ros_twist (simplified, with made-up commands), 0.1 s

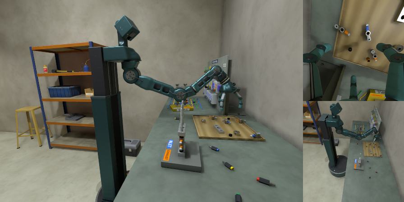R 697 58 101, 7 1 -100, -98 16 -6, 127, tips 0 -71 152, 63 36 152, -63 36 152. Base. Camera 410 -928 342, -21 96 -20, 98 21 -3

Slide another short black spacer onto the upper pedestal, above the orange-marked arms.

twist: {linear: {x: 0.046, y: 0.056, z: -0.152}, angular: {x: -0.04, y: 0.17, z: -0.01}}
gripper: {position: 0.111}
thumb: {thumb_x: 0.000, thumb_y: 0.012, thumb_z: -0.001}
index: {index_x: -0.044, index_y: -0.020, index_z: -0.002}
middle: {middle_x: 0.044, middle_y: -0.020, middle_z: -0.002}
cmd_vel: {linear: {x: 0.000, y: 0.000}, angular: {z: 0.00}}
